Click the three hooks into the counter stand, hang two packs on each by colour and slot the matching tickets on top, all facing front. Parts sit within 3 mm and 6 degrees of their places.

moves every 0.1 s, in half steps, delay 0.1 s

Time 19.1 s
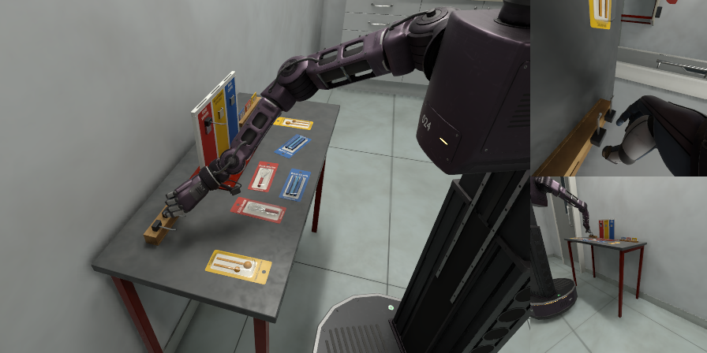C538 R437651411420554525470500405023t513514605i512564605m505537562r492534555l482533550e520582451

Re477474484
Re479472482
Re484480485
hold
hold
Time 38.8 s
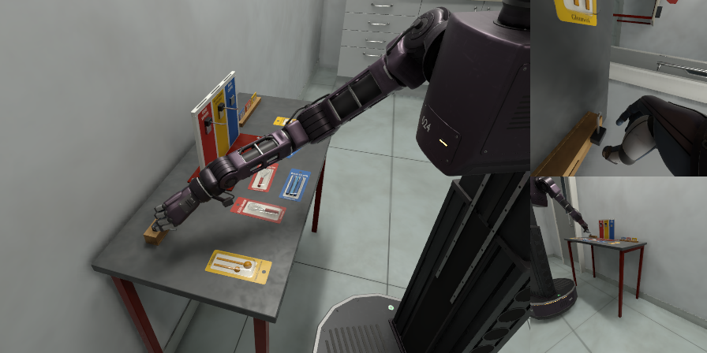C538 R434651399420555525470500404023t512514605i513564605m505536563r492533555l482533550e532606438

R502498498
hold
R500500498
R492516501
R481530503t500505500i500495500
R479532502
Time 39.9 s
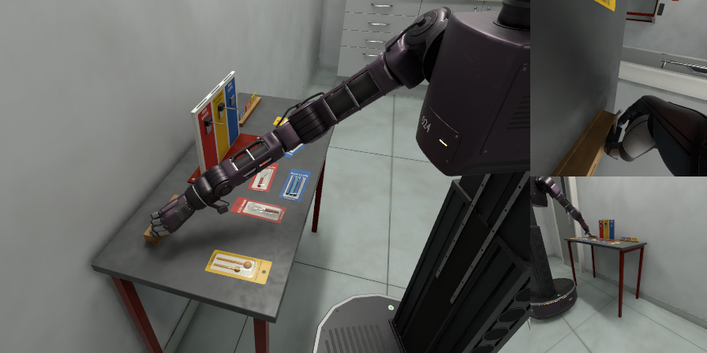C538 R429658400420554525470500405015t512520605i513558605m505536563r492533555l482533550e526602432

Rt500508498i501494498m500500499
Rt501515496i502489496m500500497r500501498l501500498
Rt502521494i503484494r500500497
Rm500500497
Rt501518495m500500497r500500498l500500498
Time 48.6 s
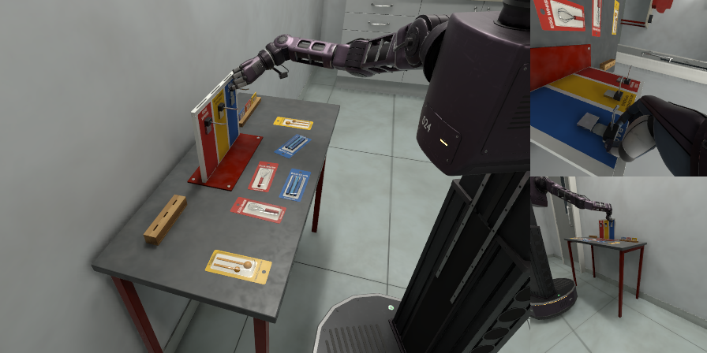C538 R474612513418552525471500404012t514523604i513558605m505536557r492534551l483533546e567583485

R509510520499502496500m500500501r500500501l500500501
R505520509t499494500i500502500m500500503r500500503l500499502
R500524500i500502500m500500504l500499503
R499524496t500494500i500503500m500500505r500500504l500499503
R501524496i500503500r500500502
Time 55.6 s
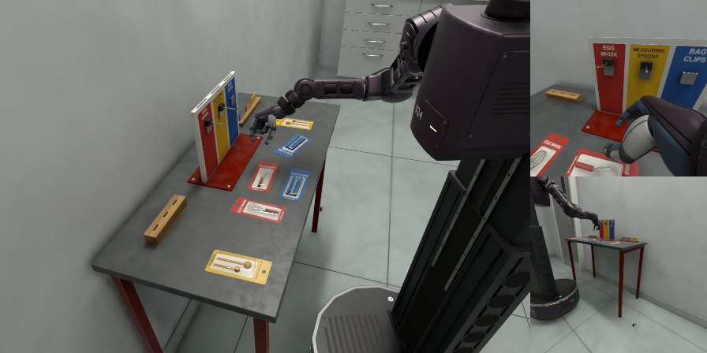C538 R496639473476578442407500537018t513518604i513561605m506536562r492534556l482532550e594602484

B496457473
B495453470
B495449467
B495445465
B494443464
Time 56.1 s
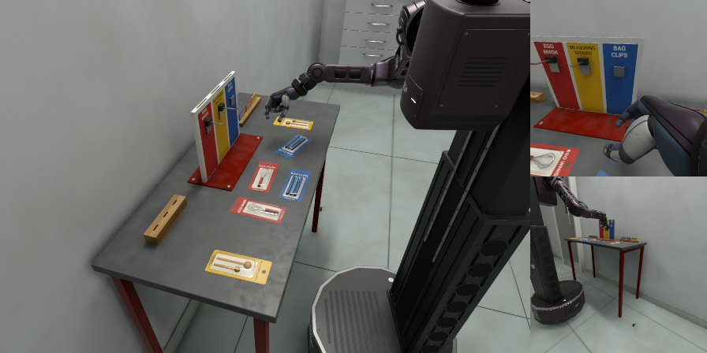C538 R508638510470578445412500547018t513518604i513561605m506536562r492534556l482532550e606602508

B493441462
B493439461
B494438460
B494438460
B493439461
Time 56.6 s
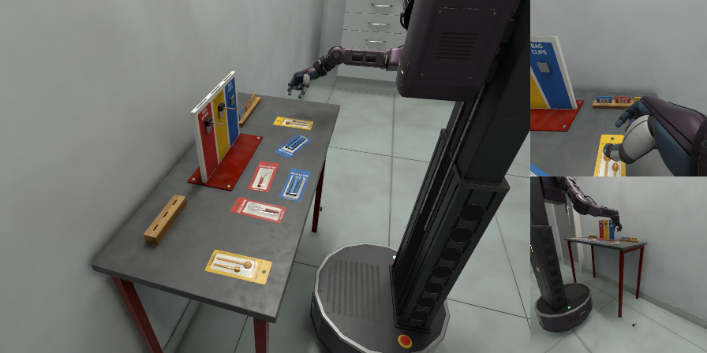C538 R530639555462578450420500560018t513518604i513561605m506536562r492534556l482532550e626602538

B493440462
B494441462
B494443464
B495445465
B495449468
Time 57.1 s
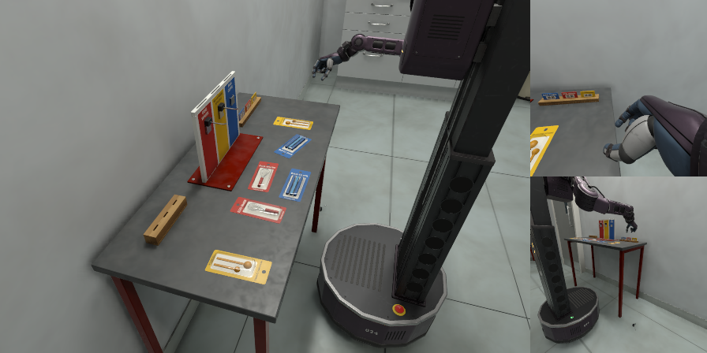C538 R558639596456578455429500570018t513518604i513561605m506536562r492534556l482532550e651602566

B495453470
B496457472
B497462475
B497467479
B497472483
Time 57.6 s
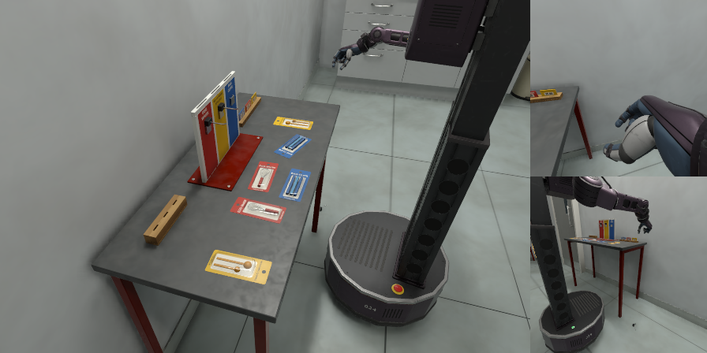C538 R582639623451578460437500578018t513518604i513561605m506536562r492534556l482532550e672602584

B498478486
B499484490
B499491494
B500496497
hold
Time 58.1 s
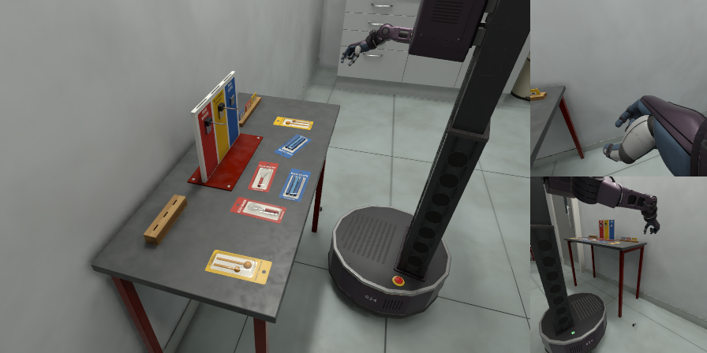C538 R592639633449578462440500580018t513518604i513561605m506536562r492534556l482532550e682602591

hold
hold
hold
hold
hold
hold
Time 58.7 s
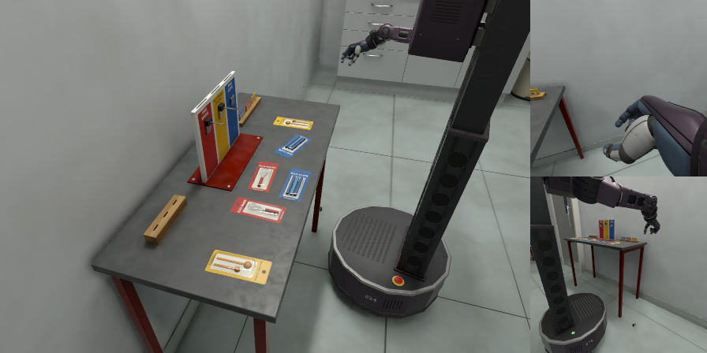C538 R592639633449578462440500580018t513518604i513561605m506536562r492534556l482532550e682602592

R498502498
R498508498e500508500
R498516498e500518500
R498524500e500524502
R498528500e500530502
R498534498e500536500
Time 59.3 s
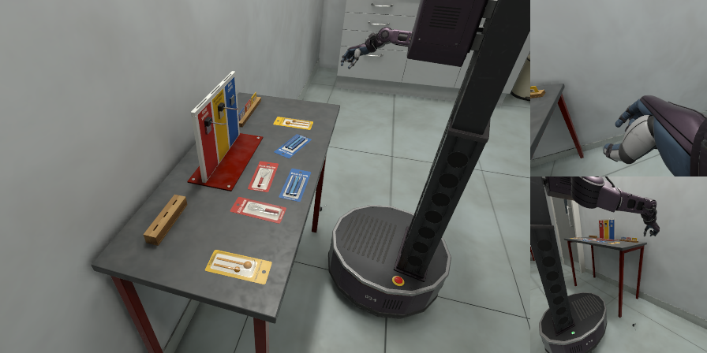C538 R592643633449578462440500580018t513518604i513561605m506536562r492534556l482532550e682605592

R500540498e500540500
R500546498e500542500
R498552500e498544500
R498548500e498544500
R498542500e500542500
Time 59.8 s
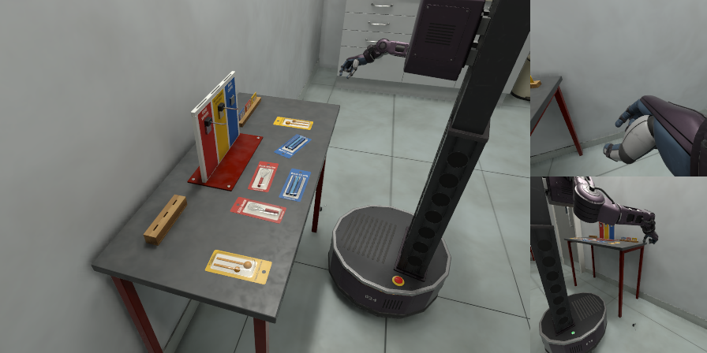C538 R592655633449578462440500580018t513518604i513561605m506536562r492534556l482532550e682616591

R498540498e500542500
R498540498e500542500
R500542498e500542500
R500542500e500542500
R498542500e500542500
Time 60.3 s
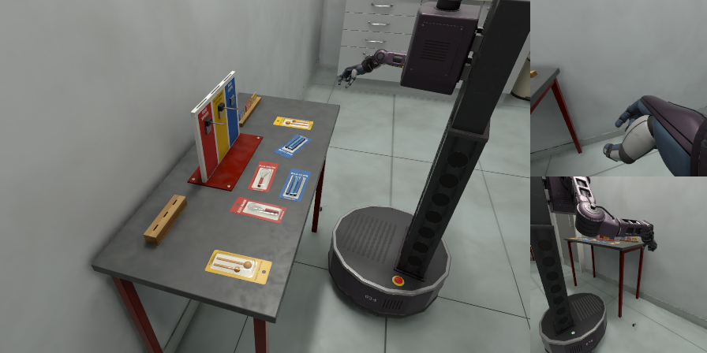C538 R592665633449578462440500580018t513518604i513561605m506536562r492534556l482532550e682627591

R498540498e500542502
R498542498e500542500
R498540500e500540500
R498540500e500540500
R500538498e502540500
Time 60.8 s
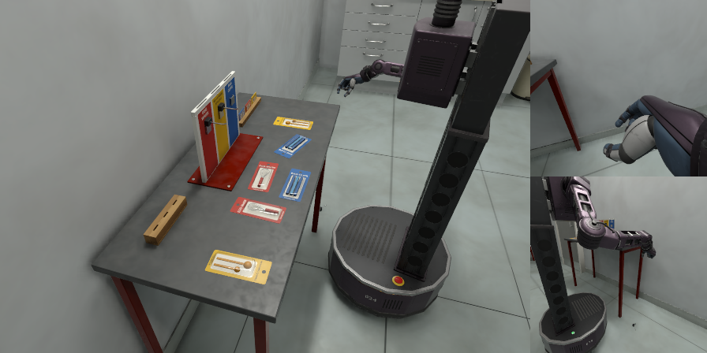C538 R592678633449578462440500580018t513518604i513561605m506536562r492534556l482532550e682638591

R500538498e502540500
R498540498e500540500
R498540500e500540500
R498540500e500540500
R500540500e500540500
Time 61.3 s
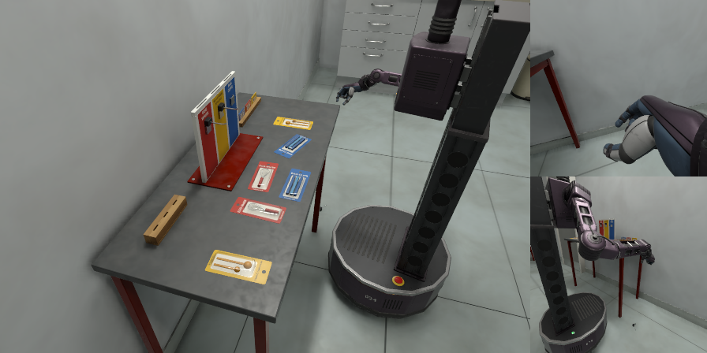C538 R592688633449578462440500580018t513518604i513561605m506536562r492534556l482532550e682649591

R498540498e500540500
R498538498e500540500
R498538498e500540500
R500538500e500540500
R500540500e500540500
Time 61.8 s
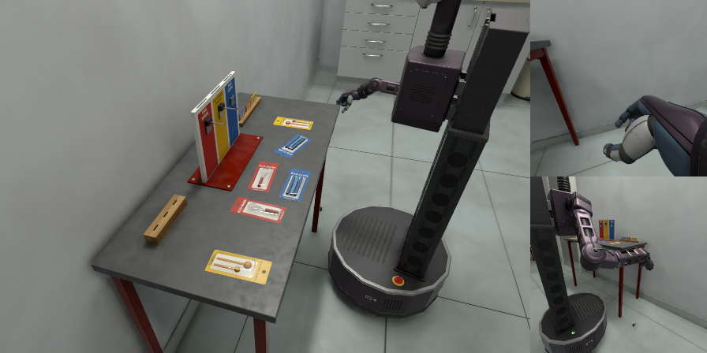C538 R592699633449578462440500580018t513518604i513561605m506536562r492534556l482532550e682660591

R498538500e500538502
R498540498e500540500
R498540498e500540500
R500538498e502538500
R500538500e500540500
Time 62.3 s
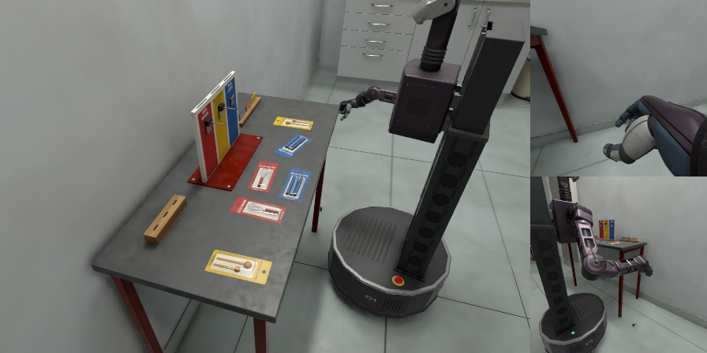C538 R592710633449578462440500580018t513518604i513561605m506536562r492534556l482532550e682671591

R500540500e500542500
R498540500e500542502
R498542498e500542502
R498542498e500542500
R500542498e500542500
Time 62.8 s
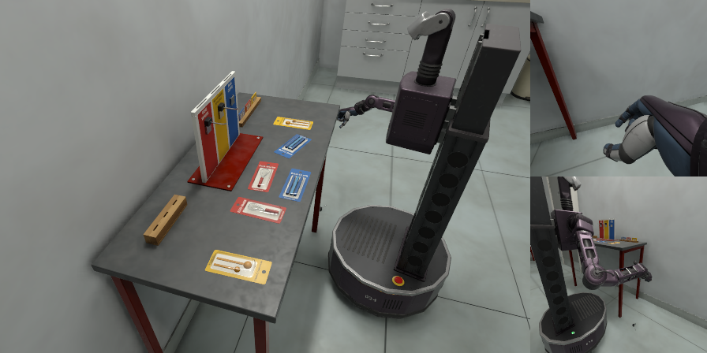C538 R592721633449578462440500580018t513518604i513561605m506536562r492534556l482532550e682682591

R500542500e500542500
R498542500e500542500
R498540500e500542500
R498540498e500542500
R500536498e502540500
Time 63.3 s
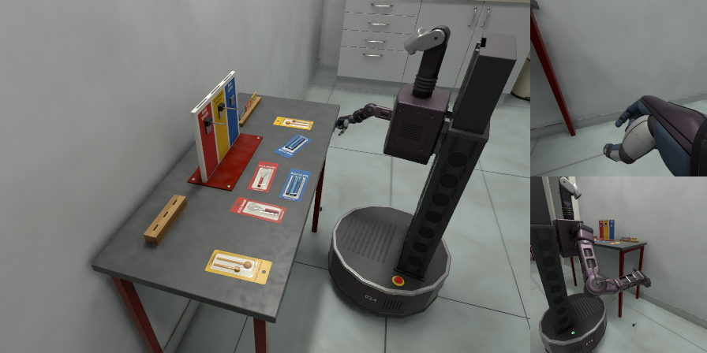C538 R592732633449578462440500580018t513518604i513561605m506536562r492534556l482532550e682693591

R500530498e504536503
R500522500e502528502
R498516500e500518502
R498508500e500510500
hold
